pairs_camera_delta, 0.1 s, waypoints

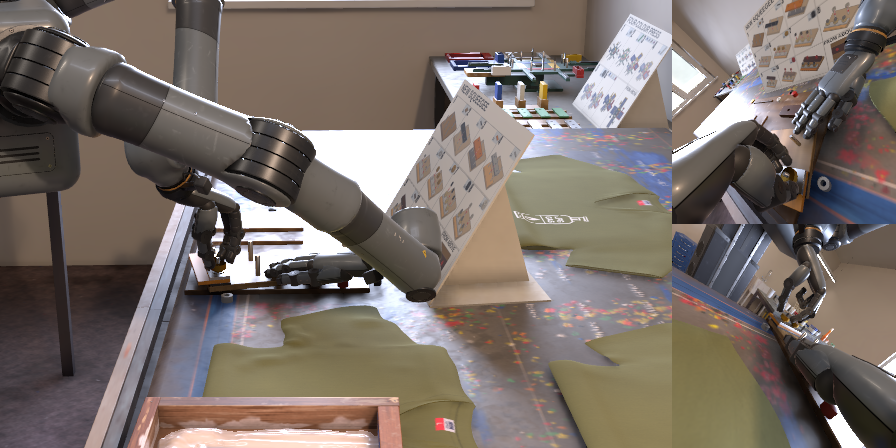R -25 137 1746, -25 84 47, -79 -46 41, 29, tips 58 103 74, 33 143 96, 6 154 101, -22 144 97. L -183 51 1738, 1 95 31, -59 26 -77, 22, tips 17 -28 124, 25 -65 124, 6 -66 125, -13 -42 56. Base. Camera 657, 0 -95 -32

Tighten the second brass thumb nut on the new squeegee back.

R: position x=+0 y=+1 z=+1 rotation rx=-0.3 ry=+0.0 rz=-0.1 grip=-1 thumb thumb_x=+1 thumb_y=+0 thumb_z=+0 index index_x=+0 index_y=+0 index_z=+0 middle middle_x=+0 middle_y=-1 middle_z=+1 ring ring_x=+0 ring_y=-1 ring_z=+0 | L: position x=+0 y=-5 z=-2 rotation rx=-0.6 ry=-37.4 rz=-12.1 grip=+2 thumb thumb_x=+0 thumb_y=+2 thumb_z=+0 index index_x=+0 index_y=-1 index_z=+0 middle middle_x=+0 middle_y=-1 middle_z=+0 ring ring_x=+0 ring_y=+1 ring_z=+5 | base forward=+0 left=+0 turn_left=+0.0
